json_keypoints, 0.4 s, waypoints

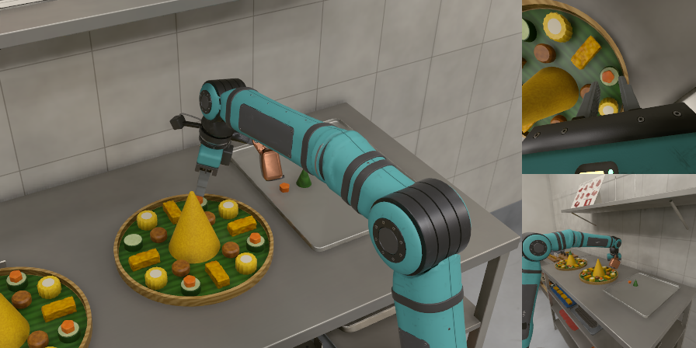R 806 203 72, 11 21 -97, 90 -43 0, 32. Base. Camera -423 566 1023, 75 -31 -58, -37 -93 2
{"arm": {"points": [792.8, 177.2, 188.1, 782.3, 213.9, 71.5, 828.8, 191.8, 71.7]}, "base": [0.0, 0.0, 0.000]}

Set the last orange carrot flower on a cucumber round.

{"arm": {"points": [803.0, 45.2, 204.7, 783.1, 67.8, 85.3, 833.3, 44.0, 85.3]}, "base": [-0.2, 0.1, 0.000]}
